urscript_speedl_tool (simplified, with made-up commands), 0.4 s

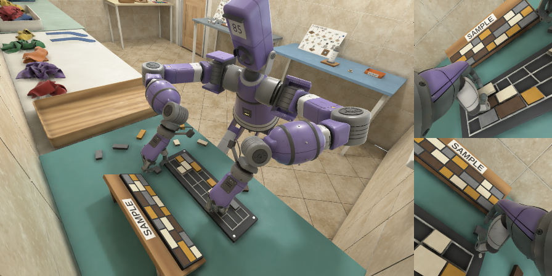R -129 590 502, 0 100 0, -69 1 -72, 15, tips 17 26 107, 17 68 107, 7 44 74, -10 40 66. L 97 568 351, 8 99 7, 74 -10 66, 9, tips 17 -30 107, 18 -62 108, 7 -45 63, -10 -44 55. Base. Camera 605, 7 64 76, 99 -10 0

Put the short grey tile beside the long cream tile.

right: speedl(in_tool([0.000, 0.001, 0.020, 0.00, 0.00, 0.00]), a=5)
right: rq_move(216)
right: set_thumb([0.000, 0.000, 0.000])
right: set_index([0.000, 0.000, 0.000])
right: set_middle([0.000, 0.000, 0.000])
right: set_ring([0.000, 0.000, 0.000])
left: speedl(in_tool([-0.001, -0.002, 0.019, 0.00, -0.02, -0.02]), a=5)
left: rq_move(255)
left: set_thumb([0.000, 0.000, 0.000])
left: set_index([0.000, 0.000, 0.000])
left: set_middle([0.000, 0.000, 0.000])
left: set_ring([0.000, 0.000, 0.000])
set_base([0.000, 0.000, 0.000])
